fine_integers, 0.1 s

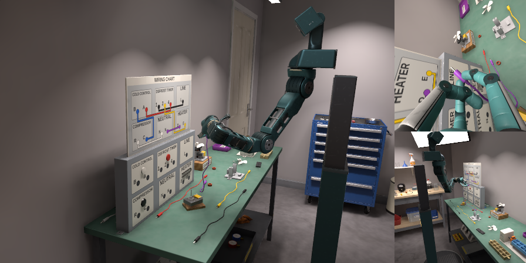R 476 213 1173, 49 -73 -48, -27 39 -88, 20, tips 0 30 106, 11 6 149, -12 7 149. Base. Camera -61 1586 1504, 38 -90 -21, -92 -40 3
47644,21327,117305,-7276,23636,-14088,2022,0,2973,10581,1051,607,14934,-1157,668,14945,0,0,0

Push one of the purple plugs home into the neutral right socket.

48637,18387,122782,-6264,23518,-15245,509,0,2930,10617,-161,0,14166,194,-4,14114,1,0,-1
